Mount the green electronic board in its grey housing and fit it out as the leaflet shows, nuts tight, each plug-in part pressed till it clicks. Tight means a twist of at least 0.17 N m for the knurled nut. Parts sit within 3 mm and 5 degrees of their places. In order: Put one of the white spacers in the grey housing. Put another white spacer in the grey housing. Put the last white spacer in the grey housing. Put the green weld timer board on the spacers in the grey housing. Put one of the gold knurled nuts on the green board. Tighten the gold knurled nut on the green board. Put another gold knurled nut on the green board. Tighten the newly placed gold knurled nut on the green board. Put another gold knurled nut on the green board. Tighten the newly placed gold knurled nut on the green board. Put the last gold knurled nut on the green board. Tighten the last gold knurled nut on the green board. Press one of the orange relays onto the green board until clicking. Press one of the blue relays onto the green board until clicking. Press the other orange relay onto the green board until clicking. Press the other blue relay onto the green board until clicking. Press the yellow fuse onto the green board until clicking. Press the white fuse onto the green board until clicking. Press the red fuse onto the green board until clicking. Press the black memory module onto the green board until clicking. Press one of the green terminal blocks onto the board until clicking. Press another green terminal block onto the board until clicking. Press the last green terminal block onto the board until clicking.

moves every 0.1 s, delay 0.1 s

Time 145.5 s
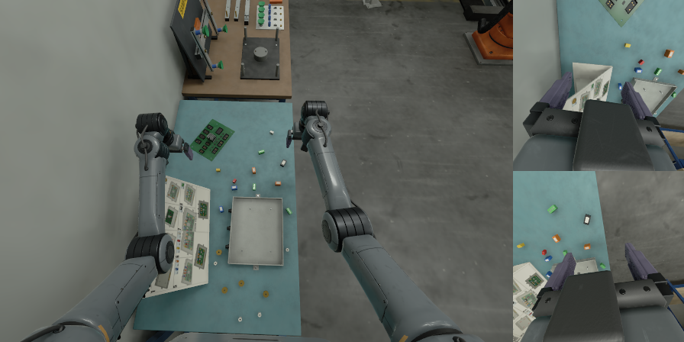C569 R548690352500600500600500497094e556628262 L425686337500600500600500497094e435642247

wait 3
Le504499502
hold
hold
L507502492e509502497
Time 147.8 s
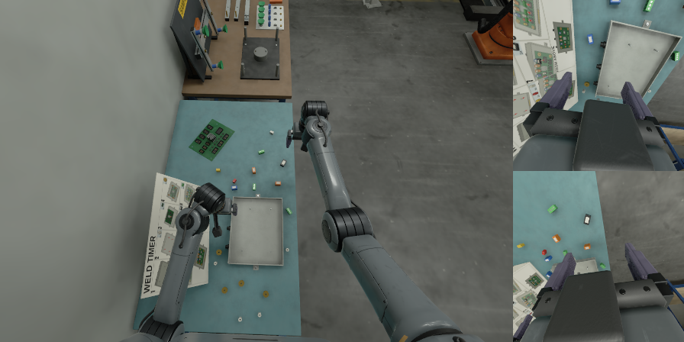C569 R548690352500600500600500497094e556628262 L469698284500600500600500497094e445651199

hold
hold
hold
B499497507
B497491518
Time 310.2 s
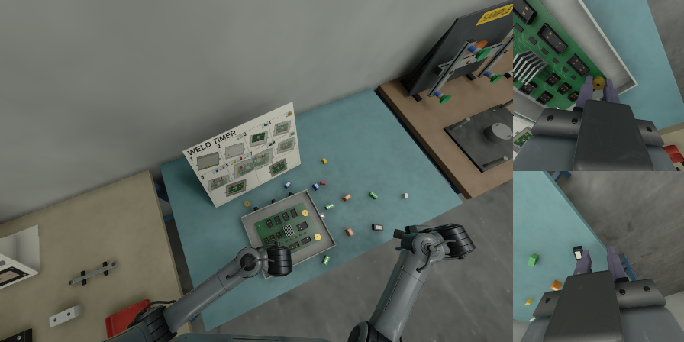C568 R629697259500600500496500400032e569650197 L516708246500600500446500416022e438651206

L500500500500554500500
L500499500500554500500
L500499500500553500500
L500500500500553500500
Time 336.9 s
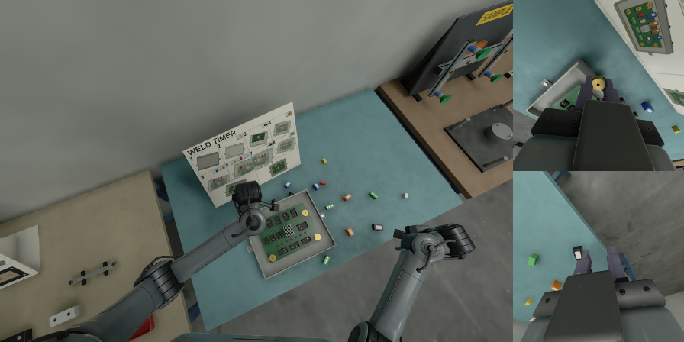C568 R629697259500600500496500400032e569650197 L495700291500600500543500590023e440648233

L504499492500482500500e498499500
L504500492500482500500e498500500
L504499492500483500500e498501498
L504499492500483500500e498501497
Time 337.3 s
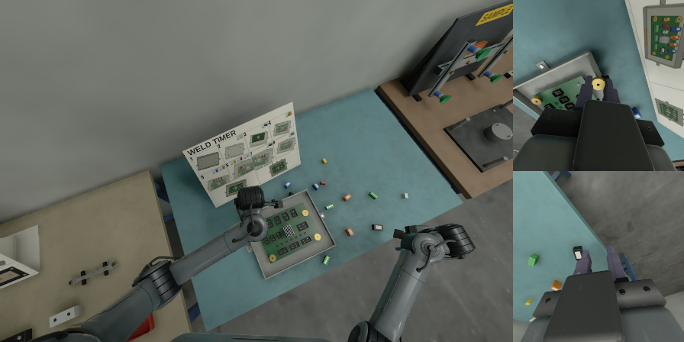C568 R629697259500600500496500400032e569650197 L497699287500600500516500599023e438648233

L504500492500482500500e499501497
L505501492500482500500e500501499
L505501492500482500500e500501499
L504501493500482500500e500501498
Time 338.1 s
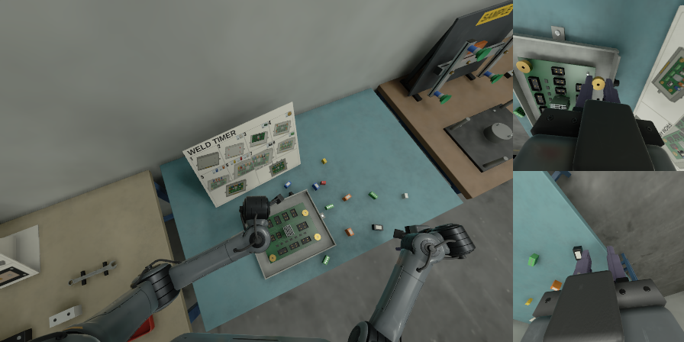C568 R629697259500600500496500400032e569650197 L501700281500600500465499594023e437648231

L505504492500482499500e502502494
L505505493500483500500e503501496
L504508494500485500500e505501494
L503510495500489500500e507502490
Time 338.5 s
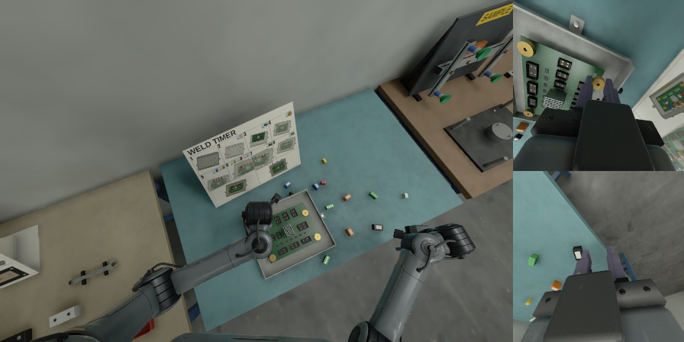C568 R629697259500600500496500400032e569650197 L503702277500600500438500579023e438649229

L501507496500494500500e504501492
L500502499500498500500e501500497
hold
hold
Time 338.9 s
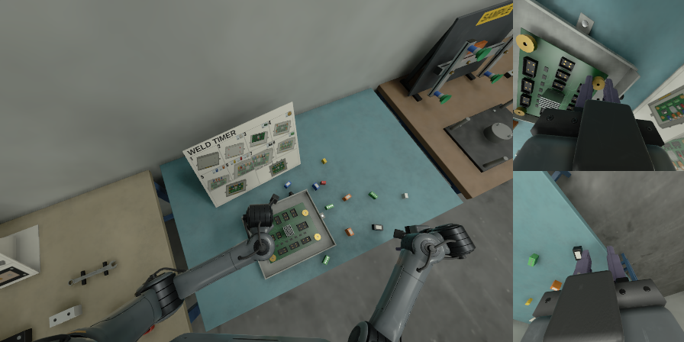C568 R629697259500600500496500400032e569650197 L503705276500600500432500573023e440650226

L500503499
L500506499
L501507500
L500507500
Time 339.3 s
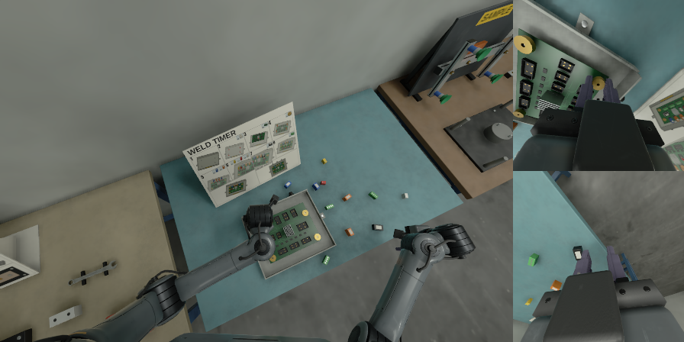C568 R629697259500600500496500400032e569650197 L503706276500600500432500574023e441650224

hold
hold
L500502500500523500500
L500502500500546500500
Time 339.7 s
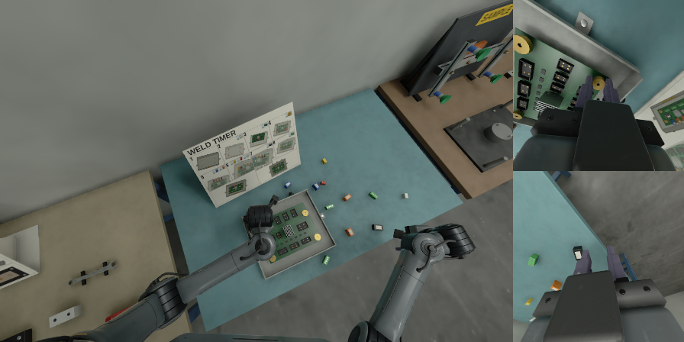C568 R629697259500600500496500400032e569650197 L504707276500600500436500577023e442650223

L500502500500554500500
L500502500500555500500
L500502500500556500500
L500502500500556500500
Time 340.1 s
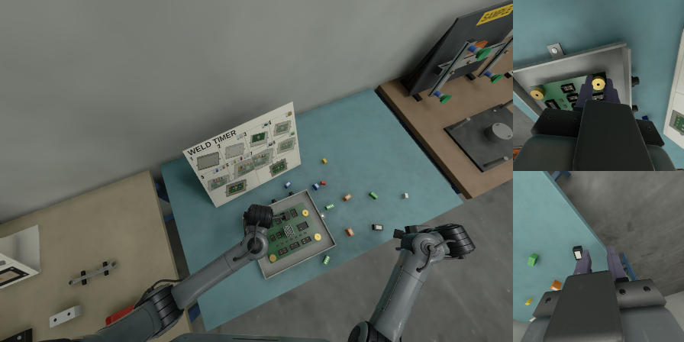C568 R629697259500600500496500400032e569650197 L504707276500600500512500599023e440651218

L500502500501555500500
L500502500501555500500
L500502500500555500500
L500502500500555500500
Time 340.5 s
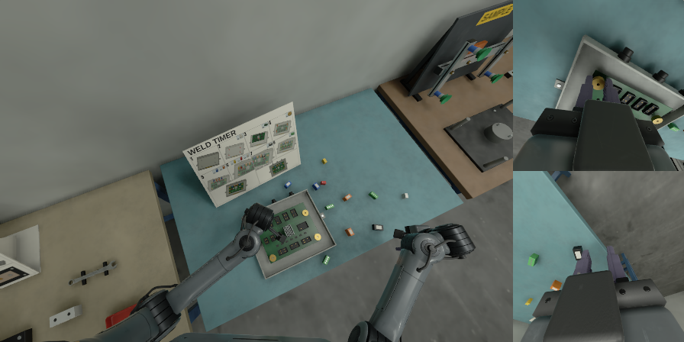C568 R629697259500600500496500400032e569650197 L504707276500600500582500558023e439651214

L500502500500556500500
L500502501500555500500
L500502501500555500500
L500502501501555500500
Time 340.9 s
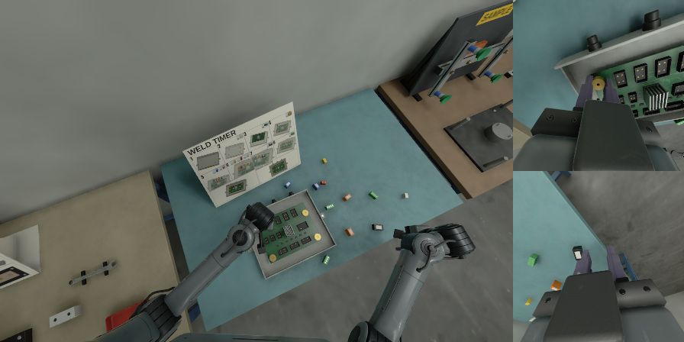C568 R629697259500600500496500400032e569650197 L503707276500600500599500488023e439651212

L500501500501555500500
L500501500500556500500
L500501500500555501500
L500501500500555501500
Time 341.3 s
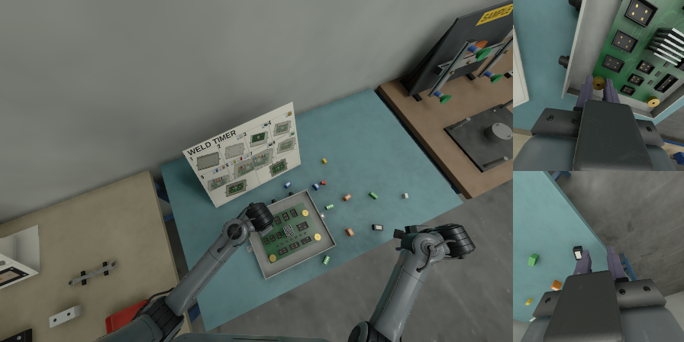C568 R629697259500600500496500400032e569650197 L503707276500600500548500412022e441651211

L500501500500555500500
L500501500500555500500
L500501500500555500500
L500501500500555500500
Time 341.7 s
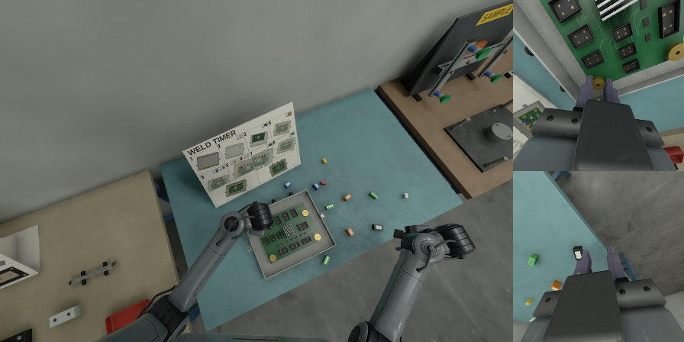C568 R629697259500600500496500400032e569650197 L503707276500600500467500405022e444651212

L500501500500555500500
L500501500501555500500
L500501500501555500500
L500501500500555500500e507499506
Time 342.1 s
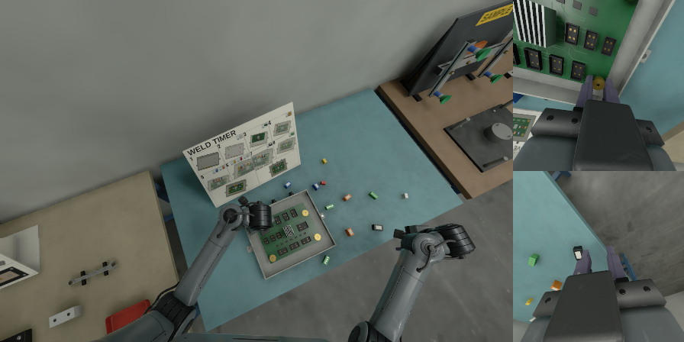C568 R629697259500600500496500400032e569650197 L503708276500600500408500461022e448650214

L500501500500554500500e503499504
L500501500500555500500e500500502
L500501500500555500500e499500501
L500501500500551500515e498501500
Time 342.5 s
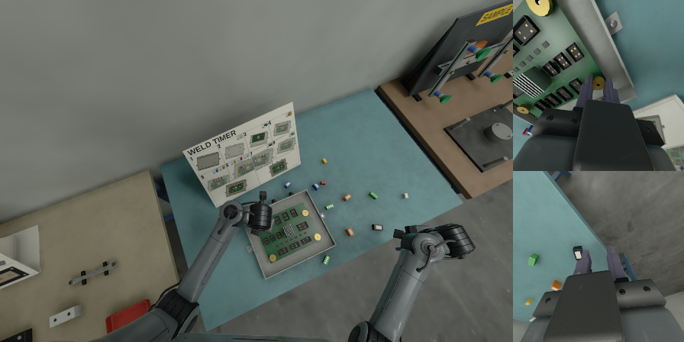C568 R629697259500600500496500400032e569650197 L503708276500600500405500533022e451650215

L500501500500532500509
hold
hold
hold
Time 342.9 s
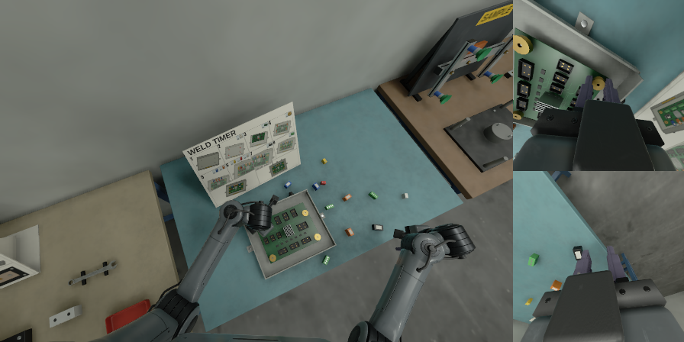C568 R629697259500600500496500400032e569650197 L504708276500600500432500573030e451650215

hold
L500500500500496500500
L500499500500477500500
L500498500500456500500
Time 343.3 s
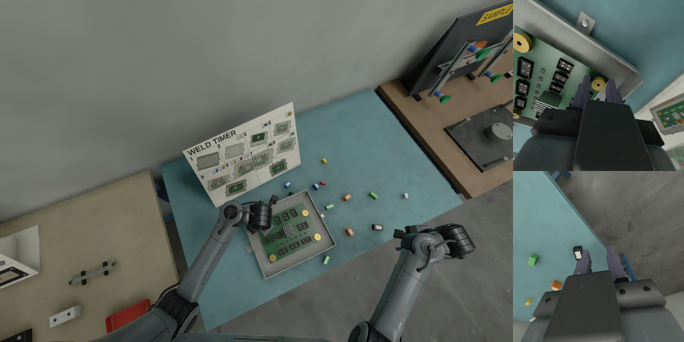C568 R629697259500600500496500400032e569650197 L504708276500600500427500568031e450650215

L500499500500447500500
L500499500500446500500
L500500500500446500500
L501500500500446500500
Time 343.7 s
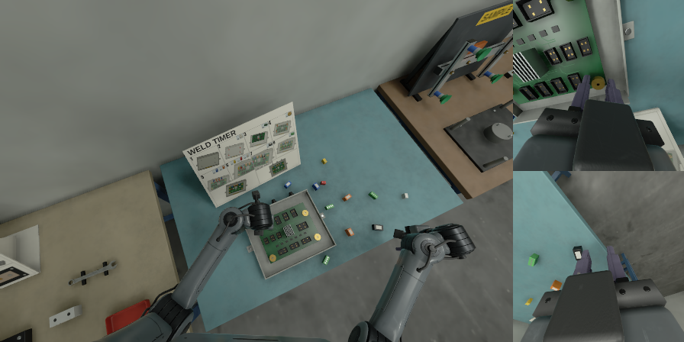C568 R629697259500600500496500400032e569650197 L503707276500600500400500495031e447651212

L500500500500446500500
L500500500501446500500
L500500500501446501500
L499500501500446500500
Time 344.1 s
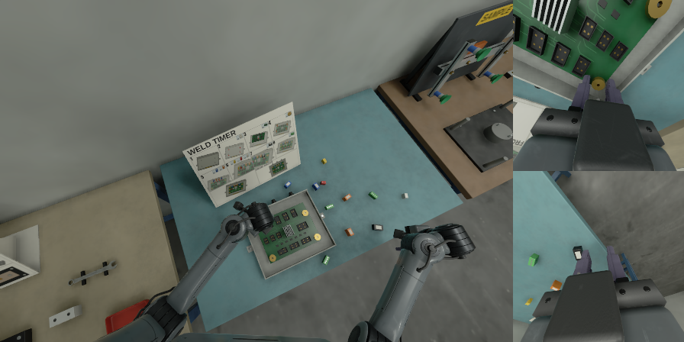C568 R629697259500600500496500400032e569650197 L504707276500600500437500422031e443651211

L500500501500446500500
L500500499500446500500
L500500500500446500500
L500500500500446500500
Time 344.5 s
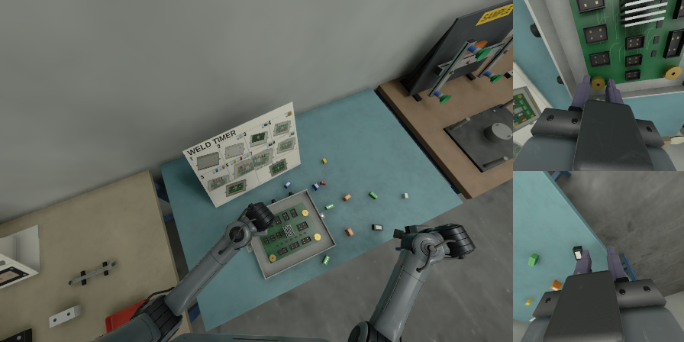C568 R629697259500600500496500400032e569650197 L503707276500600500515500401031e440651211

L500500500500446500500
L500500500500446500500
L500500500500446500500
L500500500500446500500
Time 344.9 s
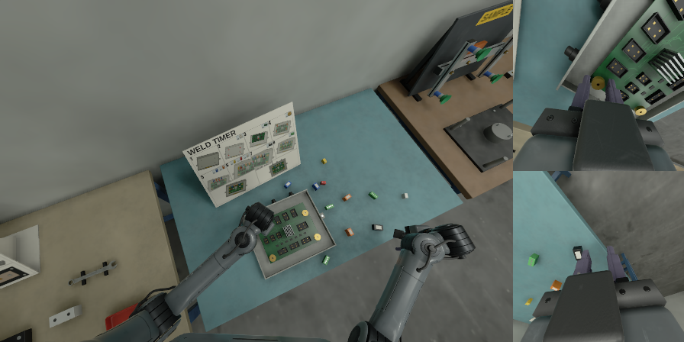C568 R629697259500600500496500400032e569650197 L503707276500600500584500445031e439651213

L500500500500446500500
L500500500500446500500
L500500500500446500500
L500500500500446500500e505499513
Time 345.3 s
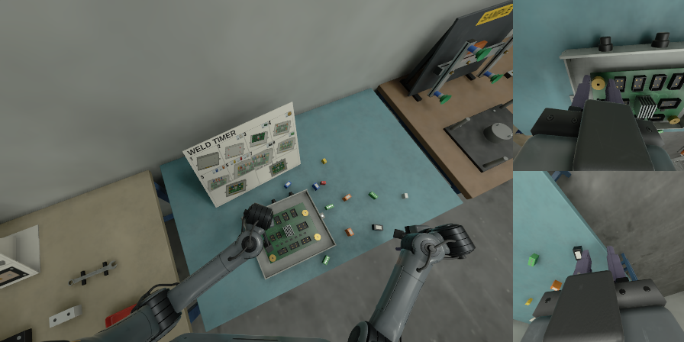C568 R629697259500600500496500400032e569650197 L503707276500600500597500526031e439651216

L501500500500446500500
L501500501500446500500
L499500500500446500500
L499500500500446500500e503499509
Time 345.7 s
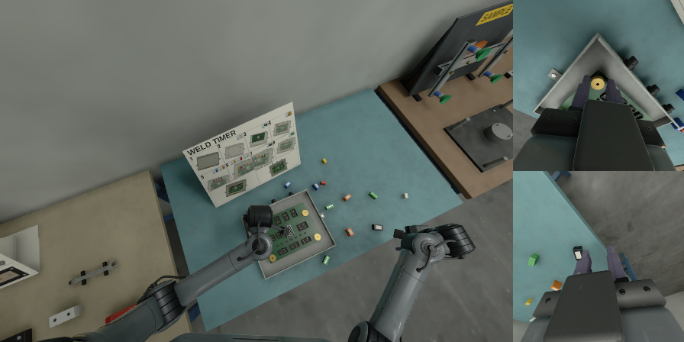C568 R629697259500600500496500400032e569650197 L504707276501600500546499589031e442650221

L500500500500446500500e502499505
L501500500499446500500e501499502
L500501500499446500500e500500500
L500501500500449500500e500500499
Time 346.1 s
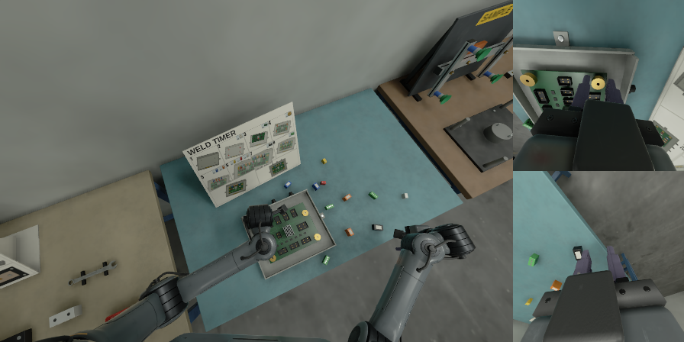C568 R629697259500600500496500400032e569650197 L504707276500600500465500594031e443650223

L500501500500469500500
L500500499500489500500
hold
hold
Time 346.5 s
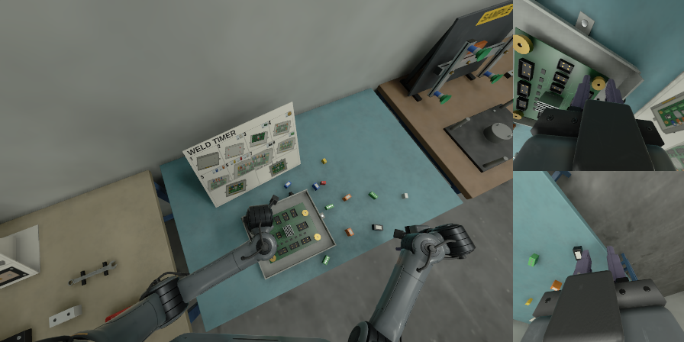C568 R629697259500600500496500400032e569650197 L504708276500600500432500573031e443650223

L500500501500501500482
hold
hold
hold
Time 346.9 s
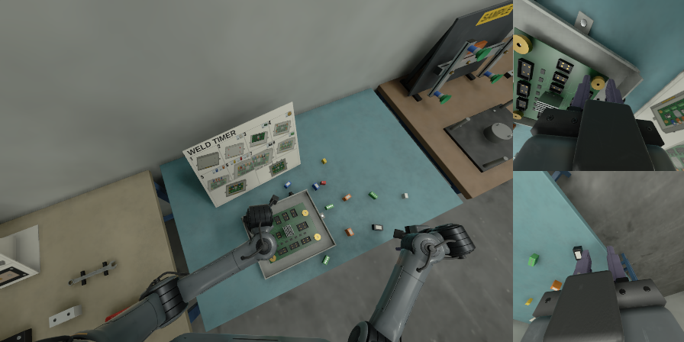C568 R629697259500600500496500400032e569650197 L504707276500600500432500574031e443650223

hold
hold
L500500500500504500500
L500500500500523500500
